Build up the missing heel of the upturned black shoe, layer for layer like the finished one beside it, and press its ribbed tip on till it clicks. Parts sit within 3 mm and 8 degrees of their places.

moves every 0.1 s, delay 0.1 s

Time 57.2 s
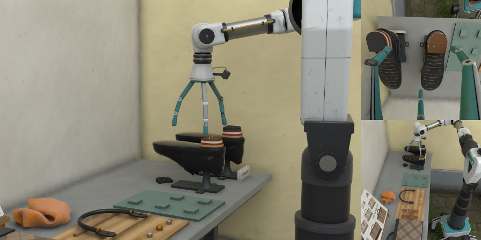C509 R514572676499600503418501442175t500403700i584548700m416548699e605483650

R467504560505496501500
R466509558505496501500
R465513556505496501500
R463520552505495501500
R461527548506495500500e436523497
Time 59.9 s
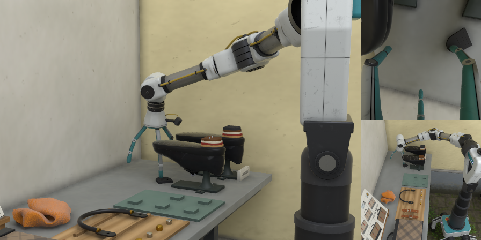C509 R475612708496599516428508431175t500403700i585546700m416548699e551512646

R477501486
R476501486i497503500
R475500486i496503500
R475500486
R475500486i496502501e474504486
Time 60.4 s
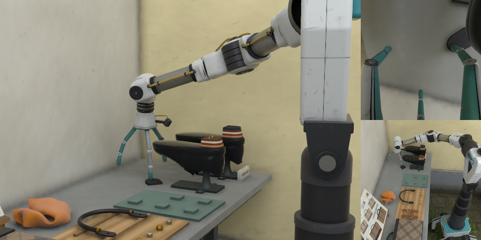C509 R465613704496599515428508431175t500403700i585548699m416548699e543514643

R475500485i496501501e474503485
R476500485i496501502e473503485
R477498487
R484491490i496501502
R491483494i495501501
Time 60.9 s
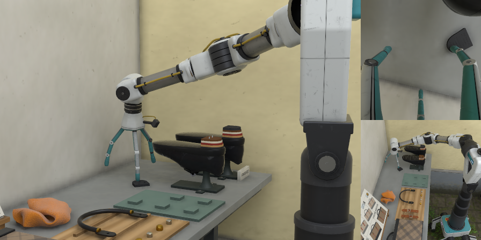C509 R455612699496599515428508431175t500403700i584549699m416548699e533514638

R498483497i498500500
Ri502499499
Ri504499499
hold
R501497498
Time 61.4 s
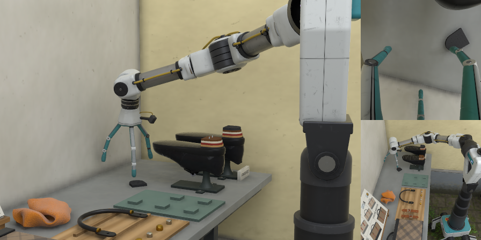C509 R454609698496599517428509431175t500403700i583548700m416548699e533513639

hold
R502496496t500506500i495497500m505497500
R503495493500499500500t500511500i490494500m510494500
R504494490499498500500t500511500i490494500m510494500
R506494488498498499500t500511500i490494500m510495500
